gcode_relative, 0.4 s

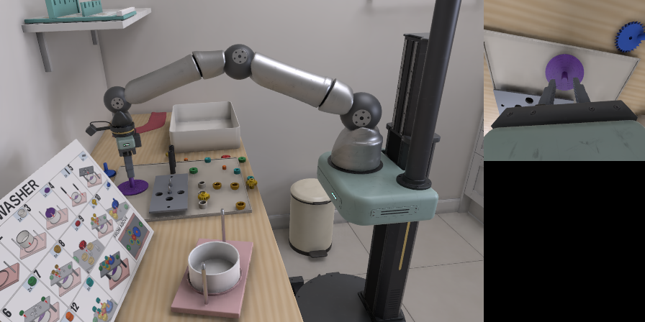R 732 -62 870, 0 1 -100, 27 -96 0, 34. Base. Camera 489 995 1372, -9 -90 -42, -99 11 -3

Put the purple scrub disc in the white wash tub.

G91 G1 X-0.3 Y0.2 Z-24.2
